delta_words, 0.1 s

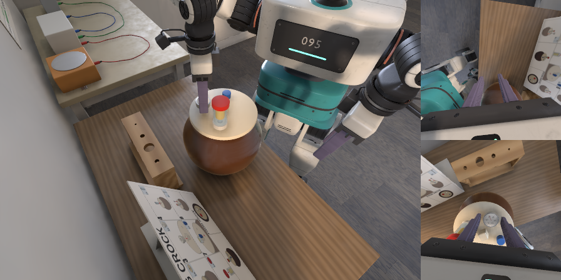R -27 459 493, 0 100 0, -6 0 100, 58. L 268 448 315, -13 99 11, -67 0 -75, 41. Base. Camera 1441, -1 80 60, 100 1 0

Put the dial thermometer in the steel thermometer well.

R right 0 tipaway 0 L right 0 B500500500
